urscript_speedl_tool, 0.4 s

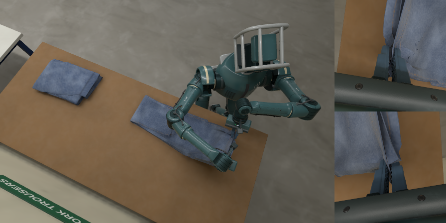R 293 962 56, 31 95 7, 87 -26 -42, 7. L 358 958 187, 5 88 -47, -87 27 40, 7. Base. Camera 1181, 0 95 32, 100 0 0

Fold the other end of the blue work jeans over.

speedl(in_tool([0.000, 0.000, 0.000, 0.00, 0.00, 0.00]), a=5) # right
rq_move(242) # right
speedl(in_tool([0.000, 0.000, 0.000, 0.00, 0.00, 0.00]), a=5) # left
rq_move(243) # left
set_base([-0.001, -0.001, 0.001])
